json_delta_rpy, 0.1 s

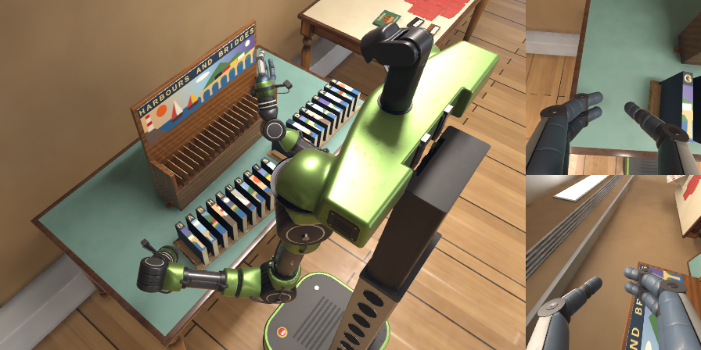R 555 -238 553, 62 -76 21, -12 -35 -93, 30, tips 0 -24 146, 12 23 147, -12 23 147. L 482 401 180, 50 1 -87, -1 -100 -2, 30, tips 0 24 145, 12 -23 147, -12 -23 147. Base. Camera -166 666 1480, 37 -46 -80, -78 -63 0

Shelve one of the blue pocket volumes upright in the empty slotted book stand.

{"right": {"position": {"x": 7.2, "y": 6.2, "z": -10.0}, "rotation": {"roll": -1.5, "pitch": 2.6, "yaw": 3.0}}}
